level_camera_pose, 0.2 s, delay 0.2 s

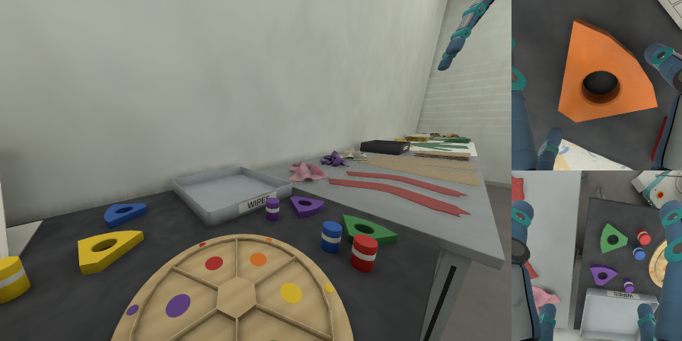R 360 -108 290, 0 100 0, -100 0 -7, 126, tips 0 -73 123, 72 0 123, 0 72 123, -72 0 123. L -600 207 -24, 2 100 0, -58 1 82, 105, tips 0 59 123, 90 0 114, 0 -59 123, -96 0 108. Base. Camera 242, 0 27 96, 100 0 0
R590473322500600500400500493126t500500500i500500500m500500500r500500500 L350552244502600500442501582105t500500500i500500500m500500500r500500500 B500500500

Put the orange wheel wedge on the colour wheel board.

L350556244501600500442500582105i504500496
